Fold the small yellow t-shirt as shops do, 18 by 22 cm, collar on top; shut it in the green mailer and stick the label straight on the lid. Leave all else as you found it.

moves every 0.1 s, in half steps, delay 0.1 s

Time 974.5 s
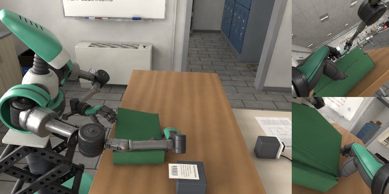C529 R524686469487592536501463593064t515507625i521587626m504586625r488587622l472589609e452640417 L455670481568560458447580528062t514492624i521415625m504414626r488414621l472412609e429662592

L534494507504498505500
L525500504502496506500
L511504502502496506500
L502516499
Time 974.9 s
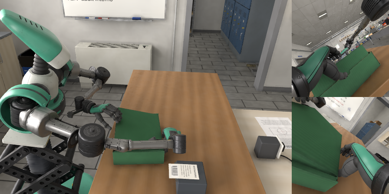C529 R524686469487592536501463593064t515507625i521587626m504586625r488587622l472589609e452640417 L461670482566564460443577529062t514492624i521415625m504414626r488414621l472412609e430658594

L499524498503496503500
L499528498501496504500
L499528498501496504500e501510491
L500526500e502506493
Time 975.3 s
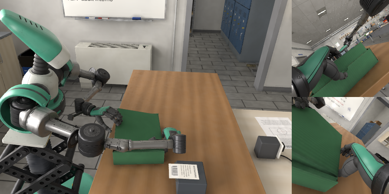C529 R524686469487592536501463593064t515507625i521587626m504586625r488587622l472589609e452640417 L461675482565566462440575528063t514492624i521414625m504414626r488414621l472412609e430660593

L500522500503498501500m500501500
L500520500i500502500
L499520498501498502500
L499518498
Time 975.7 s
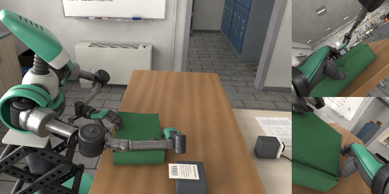C529 R524686469487592536501463593064t515507625i521587626m504586625r488587622l472589609e452640417 L461679482565567464440575528062t514492624i521414625m504414625r488414621l472412609e430661592

L500516500
L500514500501500502500
L500512500
L500508500
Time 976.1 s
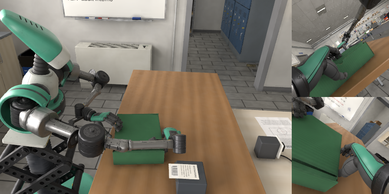C529 R524686469487592536501463593064t515507625i521587626m504586625r488587622l472589609e452640417 L460683482565567464439574528062t514492624i521415625m504415625r488414621l472412609e429663591

L500506500
Lm500500499
hold
hold
L500502500i499501500m500501500
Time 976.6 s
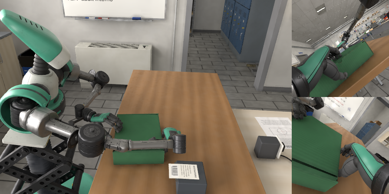C529 R524686469487592536501463593064t515507625i521587626m504586625r488587622l472589609e452640417 L460684482565567464438574528062t514492624i521415625m504414625r488414621l472412609e428664591

L500506500
L500508500
L500508500
Lm500501501
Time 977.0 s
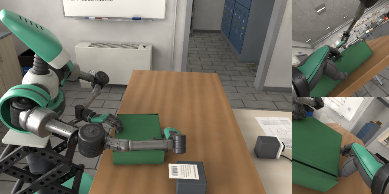C529 R524686469487592536501463593064t515507625i521587626m504586625r488587622l472589609e452640417 L460685482565567464438574528062t514492624i520415625m504414625r488414621l472412609e428664591

hold
Li500501500m500502501
hold
R500498500t500499500r500499500 Lt501498500i501501500m500501500r500503500l500503500
R502492499t500504500i500498500m500499500 L500496500t501499500i501502500m500502499r500501500l500501500
R504484499t500501500l500499500 L500488500t500497500i500503500m500501499r500502500l500502500
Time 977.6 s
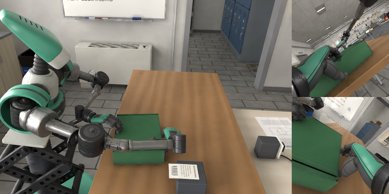C529 R524685469487592536501463593064t515507625i521587626m504586625r488587622l472589609e452640417 L460685482565567464438574528061t515491624i521415625m504414626r488415621l472414609e428664591

R504474499t500503500 L500480500t500496500m500501500r500505500l500504500e508490497
R504466499t500508500i500496500m500497500r500498500l500498500 L500474500t500491500i500504500m500502500r500504500e510486499
R506460498t500501500i500499500m500499500 L500468500t501490499i500505500m500503500
R505456496t500506500i500496500m500497500r500497500l500498500 L503464501t500497500m500505500r500503500l500503500
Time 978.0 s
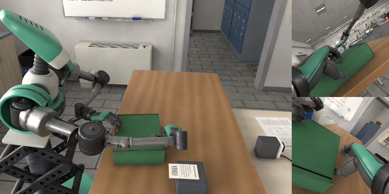C529 R525680468487592536501463593056t515512625i521583626m504584625r488585622l472587609e453638417 L460681482565568464438574528052t515485624i521419625m504417625r488419621l472418609e429663591

R505458496t500498500i501500500m500499500 L503466501i500503500m500505500r500503500
R504460494t500499500i500499500m500498500r500498500l500498500 L503468501t499500500i500504500m500505500r500505500l500504500
R500470494502504499500t500498500 L505470502m500505500
R499474492506510498500t500501500i500498500m500498500r500498500l500498500 L507474502503500501500t500497500i500502500m499500500r500504500l500503500
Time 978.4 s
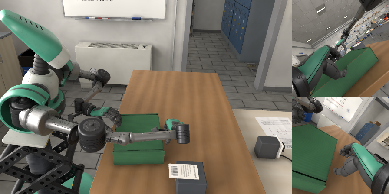C529 R526672467487592536501463593055t515512625i521582626m504582625r488583622l473584609e453634418 L461674482564568464438573528045t515483624i521424625m504423625r488423621l472421609e430660591

R494480483507518495500t500504500m500499500 L508476504504502505500t500499500i500502500m500501500r500502500e509474507
R490480478508522493500t500501500m500498500r500498500 L510476505504506505500t500499500i500501500r500503500l500503500
R486482471508526493500t500503500i500498500l500499500 L513476508506506504500t501494500i500504500m500503500
R483484470508526493500t500508499i500495500m500497500r500497500l500498500 L516478509506506506500t500496500m500504500r500503500l500503500
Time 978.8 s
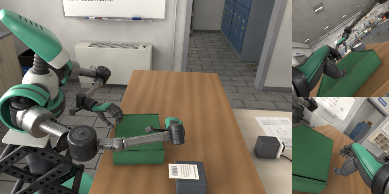C529 R525667464496591542512459590051t515514625i521580626m504581625r488581622l473583609e448633406 L463669483562570465437571532041t515481624i521426625m504424625r488427621l472424609e432656593

R483484464510526492500t500501500i500499500m500499500 L519478512505506507500i500503500m500505500
R482484460510526492500t500506499i500496500m500497500l500498500 L522478514504506505500t500498500m500501500r500502500l500503500
R479488457508526493500t500497500i500500499m500498500 L522480516506506504500t500492499i500504500m500501500
R478488455508526493500t500499500i500499500m500498500r500498500 L525480517506504504500t500497500i500503500m500504500r500503500l500503500
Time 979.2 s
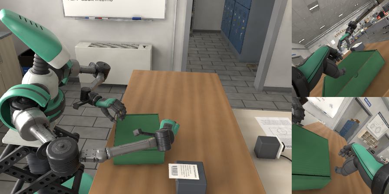C529 R522664457509588547526453584043t515519624i521577626m504578625r488579622l473581609e436634391 L467665486557574465436567537033t515476624i521429625m504428625r488429621l472428609e431650597

R478490455510526492500m500499500l500498500 L527482518504504505500t500498500i500502500m500502500
R478490455510526492500t500501500i500499500m500498500r500497500 L527484516505506507500t500502501i500502500l500502500
R479494457508524493500t500505500i500498500m500499500l500498500 L527486518505506507500i501500500r500502500
R481494458508524493500t500502500i500498500m500498500 L527488518506506504500t500496500i500503500m500502500r500502500l501502500e492466520
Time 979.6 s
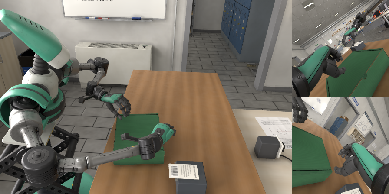C529 R518662447523584549538446575043t515518624i521576625m504576625r488576622l473579609e423634380 L472662489553578466435563542027t515474624i521433625m504430625r488432621l472430609e429644602

R482498462508526493500t500504500i500497500l500498500 L529490517506506504500t500498500i500502500m500502500
R483498464509526495500t500499500i500499500m500498500r500499499l500499500 L529490517506506506500t500498500i500503500m500505500r500502500l500502500
R482500466508526493500i500499500l500498500 L529492517507508508500t500498500i500501500m500501500
R482504466508526493500t500499500m500501500r500499500 L529492517510510509500t500492498i500503499m500501499l500502500
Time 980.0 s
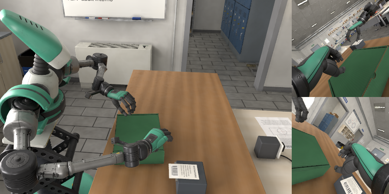C529 R515661439536580549549440563038t515521624i521574625m504574625r488575622l473577609e410632374 L478661492548581467434558548022t515471624i521435625m504433625r488434621l472432609e428638605

R482506466510524492500m500499500 L532492519510510509500t500499500i500501500m501500500
R483506464510524492500m500500501r500499500l500499500 L533492520510510511500t500496499i500503500m500502500r500501500
R483508464508526493500t500505500i500498500m500498500 L534492520510510511500t500503501i500500501m500501501
R483512464508526493500t500502500r500498500l500499500 L534492520508512510500t500501500m500499500r500501500l500501500e497460503
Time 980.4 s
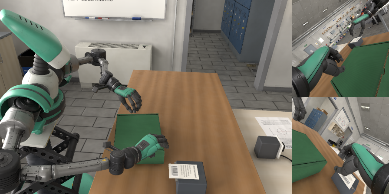C529 R512663432549574546555433549039t515520624i521573625m504574626r488574622l473576609e399630371 L485659496540587470434550556017t515467624i521437625m504434625r488435621l473434609e426631608

R482512466508524493500t500505499i500497500m500498499l500499500 L535494522508510510500t500495499i500503499m500501500
R482514468508524493500t499500500i501500500m500499500l500499500 L536494524510510509500t500501500i500501500m500501500r500501500
R484514474508524493500t500499500i500500501m500499500l500499500 L535496522510510509500t500497499i500503499m500502500
R488514477508524493500t500499500i500499500m500499500r500499500 L534496520510510509500t500503501i500499500l500501500
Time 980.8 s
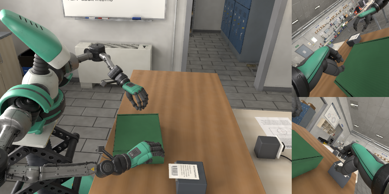C529 R509665424560569540559428535033t515524624i521571625m504572625r488572622l473575609e391626369 L492659501531591473436541564015t515466624i521439625m504435625r488436621l472435609e426624608

R489514481508524493500i500499500l500499500e476510498 L534496520510510509500t500501500i500501500r500501500e506486494
R490516482508526493500m500499500 L536496519510510511500t500496499i500502499m500501499r500501500l500501500e511476488
R494516487508526493500l500499500 L534496520508510512500t500500501i500500501m500503500e512478485
R495518491508526493500 L534496518508510510500t500497500i500501500m500501500
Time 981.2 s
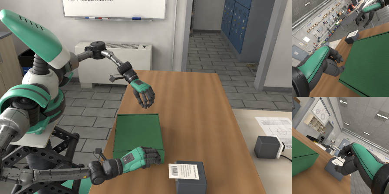C529 R507668420570563533560423520032t515523624i521570626m504571625r488571622l473574609e386627369 L499658505523595477438532571012t515466623i521440625m504436625r488437621l472435609e428619606

R501518496506522494500 L532498519507510508500t501492498i500504499m500502500
R506520498505518496500 L529500517507508508500t500502500i500499500m500501500
R515522499503516497500 L529500517506508506500
R518524498503514497500 L529498517506506506500
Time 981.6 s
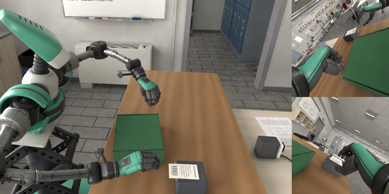C529 R508672419577559524559420507032t515523624i521570626m504571625r488571622l473573609e388628369 L506658509516597481441525577008t516463623i521441625m504438625r488438621l472436609e430618603

R521522499503512497500 L526498514506506506500
R521518499503510497500 L522500514506504504500
R517514500503508497500 L516500509503504503500
R513510500502506499500 L513498508503502503500
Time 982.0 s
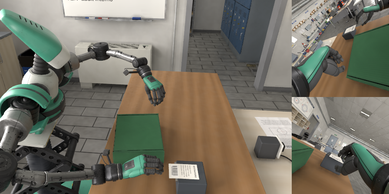C529 R512676418580557519558418500032t515523624i521570626m504571625r488571622l473573609e395630370 L511658512511598484443519580014t515468624i521439625m504438625r488438621l472436609e433619600

R506506500502504499500
hold
R500500500
hold
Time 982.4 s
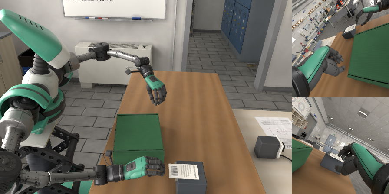C529 R514677418581556518557418498032t515523624i521570626m504571625r488571622l473573609e397631370 L512658513510598485443518581014t515468624i521439625m504438625r488438621l472436609e434619599

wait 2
R513500502i500499500r500499500l500499500
R527500505t500504499i499496499m500499499r500498500l500498500
R532500508t500501500i500499500m500499500
R530500507t500502500i500498500
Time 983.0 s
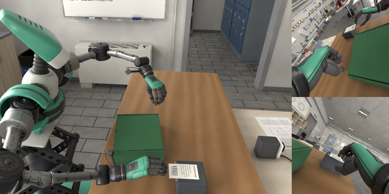C529 R516677419581556518557418498031t515524624i521569625m504571625r488571622l473573609e400632371 L512658513510598485443518580014t515468624i521439625m504438625r488438621l472436609e434619599

R527500505500502500500t500505499i500497499m500499500
R525500504t500499500i500499500m500501500r500499500l500499500
R522500501t500503500i500498500m500499500
R520500502t500498501i500500501m500498500r500498500l500498500
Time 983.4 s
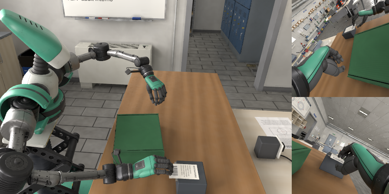C529 R522678420581556518557418497025t515528623i521566625m504570625r488569622l473571609e405633372 L512658513510598485443518580014t515468624i521439625m504438625r488438621l472436609e434619599

R519498500i500501500m500499500l500498500
R517498500t500505499i500497499m500498499r499497500l500496500
R515498499t500503500i500498500m500496500l500497500
R511500500i500498500m500500501r500498500
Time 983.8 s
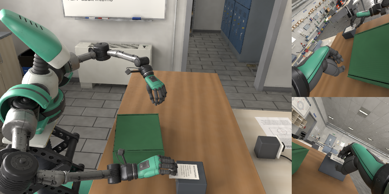C529 R526678420581556518557418497025t515527624i521566625m504568625r488567622l473569609e408634373 L512658513510598485443518580014t515468624i521439625m504438625r488438621l472436609e434619599

R506500500t500504499i500497499m500499500
Rt500498500i500501500m500501500
Rt500502500i500499500m500498500
Rt500498501i500501501r500498500l500498500
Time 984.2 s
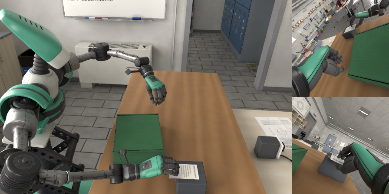C529 R528678420581556518557418497019t515531623i521563624m504567625r488565622l473567609e409634374 L512658513510598485443518580014t515468624i521439625m504438625r488438621l472436609e434619599

Ri500501500m500501500
Rt500504499i500498499m500499499
Rt500500501i499500500m500499500
Rt500504499i500498500m500498500
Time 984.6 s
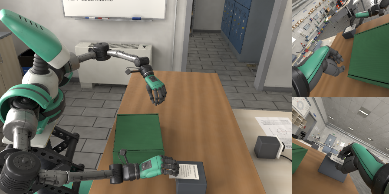C529 R528678420581556517557418497018t515531624i521563625m504566625r488563622l473565609e409634374 L512658513510598485443518580014t515468624i521439625m504438625r488438621l472436609e434619599

Rt501507499i500497500m500498500
Rt500501500i500500501m500499500r500498500l500498500
Ri500501500m500501500
Rt500501500i500499500m500499500
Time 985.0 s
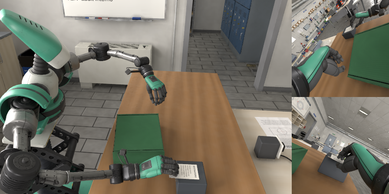C529 R528678420581556517557418497013t516535624i521562625m504564625r488563622l473564609e409634374 L512658513510598485443518580014t515468624i521439625m504438625r488438621l472436609e434619599

Rt500499501i500498500m500497501
Rt500502500i500498500m500499500
Rt500506498i500496499m500498499
Rt500501500i500497500m500496500r500497500l500498500
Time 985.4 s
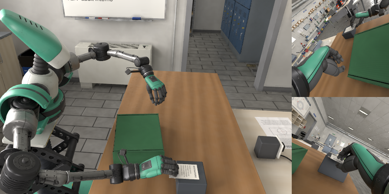C529 R528678420581556517557418497012t515535624i521561625m504562625r488561622l473563609e409634374 L512658513510598485443518580014t515468624i521439625m504438625r488438621l472436609e434619599

Rt500502500i500499500m500498500
Rt499497502r500498500
Rt500499500i500499500m500499500
Rt500504499i500497500m500498500r500498500l500498500
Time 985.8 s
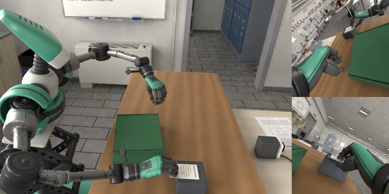C529 R528678420581556517557418497008t515536624i521559625m504560625r488559622l473561609e409634374 L512658513510598485443518580014t515468624i521439625m504438625r488438621l472436609e434619599

Rt500502500m500496500
Rt500504500i500500499m500500499l500498500
Rt500499500i500500501m500499500
Rt500502499i500499500
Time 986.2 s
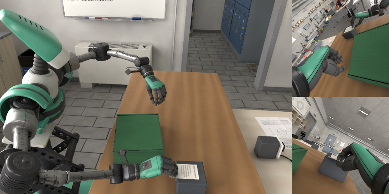C529 R528678420581556517557418497003t515539624i521557625m504558625r488557622l473559609e409634374 L512658513510598485443518580014t515468624i521439625m504438625r488438621l472436609e434619599

Rt500506498i500496499m500498500
Rt501510497i500494498m500497499r500495500l500495500
hold
Rr500498499
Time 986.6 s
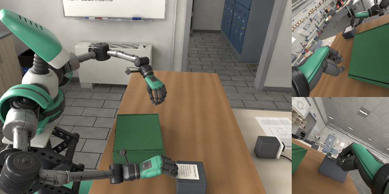C529 R528678420581556517557418497000t515541623i521555625m504557625r488557622l472557610e409634374 L512658513510598485443518580014t515468624i521439625m504438625r488438621l472436609e434619599

Ri499495498m500497499r500496498l500498500
L500500500
Rr500498499l500499500
Rr501498499
